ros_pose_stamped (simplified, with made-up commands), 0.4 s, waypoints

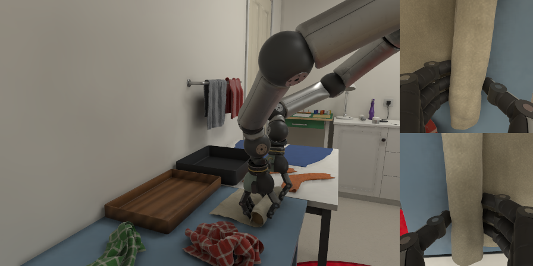R 465 -103 34, -2 20 -98, 100 -3 -3, 36, tips 0 -27 144, 23 26 146, 0 26 146, -23 25 146. L 475 47 33, -3 -19 -98, -100 3 3, 36, tips 0 29 145, 23 -24 146, 0 -25 146, -23 -25 146. Camera 283 869 448, 43 -88 -19, -90 -44 0
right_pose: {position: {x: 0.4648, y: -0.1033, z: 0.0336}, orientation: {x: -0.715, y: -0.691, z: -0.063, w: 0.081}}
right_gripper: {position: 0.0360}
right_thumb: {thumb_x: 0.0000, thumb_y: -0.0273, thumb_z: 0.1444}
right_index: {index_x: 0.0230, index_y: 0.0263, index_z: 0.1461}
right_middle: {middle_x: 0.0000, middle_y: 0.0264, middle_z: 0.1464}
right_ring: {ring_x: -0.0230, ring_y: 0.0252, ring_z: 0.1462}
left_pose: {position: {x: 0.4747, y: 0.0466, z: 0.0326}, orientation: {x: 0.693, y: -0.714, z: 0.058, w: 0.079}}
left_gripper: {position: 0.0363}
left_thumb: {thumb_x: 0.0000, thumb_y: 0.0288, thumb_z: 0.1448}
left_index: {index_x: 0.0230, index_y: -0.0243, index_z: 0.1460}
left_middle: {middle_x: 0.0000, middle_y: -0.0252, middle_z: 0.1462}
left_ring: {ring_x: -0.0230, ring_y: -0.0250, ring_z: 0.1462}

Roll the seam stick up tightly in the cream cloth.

right_pose: {position: {x: 0.4724, y: -0.1029, z: 0.0322}, orientation: {x: -0.715, y: -0.675, z: 0.039, w: 0.180}}
right_gripper: {position: 0.0211}
right_thumb: {thumb_x: 0.0000, thumb_y: -0.0032, thumb_z: 0.1354}
right_index: {index_x: 0.0230, index_y: 0.0127, index_z: 0.1428}
right_middle: {middle_x: 0.0000, middle_y: 0.0120, middle_z: 0.1428}
right_ring: {ring_x: -0.0230, ring_y: 0.0121, ring_z: 0.1429}
left_pose: {position: {x: 0.4817, y: 0.0475, z: 0.0309}, orientation: {x: 0.695, y: -0.695, z: -0.045, w: 0.176}}
left_gripper: {position: 0.0213}
left_thumb: {thumb_x: 0.0000, thumb_y: 0.0047, thumb_z: 0.1363}
left_index: {index_x: 0.0230, index_y: -0.0127, index_z: 0.1428}
left_middle: {middle_x: 0.0000, middle_y: -0.0132, middle_z: 0.1429}
left_ring: {ring_x: -0.0230, ring_y: -0.0130, ring_z: 0.1427}
